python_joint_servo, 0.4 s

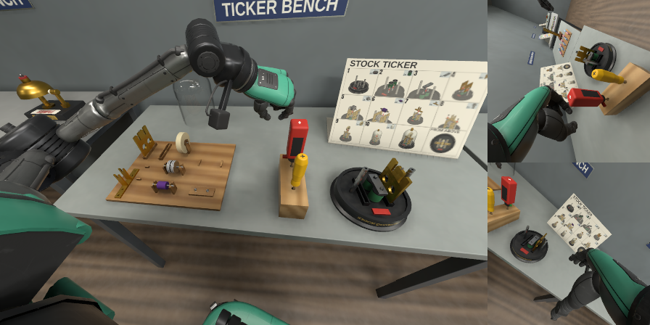R joints 19 73 26 120 88 -93 6, 417 -360 1098, 0 0 -100, 94 35 0, 96, tips 15 -12 123, 21 106 124, 4 106 125, -13 107 122, -28 104 102. L joints 73 59 -50 123 71 -65 -22, 514 131 1047, 52 12 -85, -31 95 -5, 8, tips 15 -31 124, 15 -63 126, 6 -44 74, -10 -40 66, -21 -39 60. Torso joints 230. Base. Head 24 38. Camera 140 35 1283, 62 32 -71, 40 -92 -6
right.servo_j([0.327, 1.275, 0.453, 2.093, 1.534, -1.627, 0.112])
right.gripper.move(0.096)
right.move_thumb(0.015, -0.012, 0.123)
right.move_index(0.021, 0.106, 0.124)
right.move_middle(0.004, 0.106, 0.125)
right.move_ring(-0.013, 0.107, 0.122)
right.move_little(-0.028, 0.104, 0.102)
left.servo_j([1.280, 1.026, -0.879, 2.149, 1.240, -1.136, -0.378])
left.gripper.move(0.008)
left.move_thumb(0.015, -0.031, 0.124)
left.move_index(0.015, -0.063, 0.126)
left.move_middle(0.006, -0.044, 0.074)
left.move_ring(-0.010, -0.040, 0.066)
left.move_little(-0.021, -0.039, 0.060)
torso.move(0.230)
base.move(0.000, 0.000, 0.000)
head.move(0.413, 0.668)

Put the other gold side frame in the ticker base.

right.servo_j([0.327, 1.277, 0.452, 2.093, 1.534, -1.627, 0.112])
left.servo_j([1.106, 1.377, -0.775, 2.138, 1.551, -0.944, -0.714])
left.move_thumb(0.015, -0.030, 0.125)
left.move_middle(0.006, -0.044, 0.073)
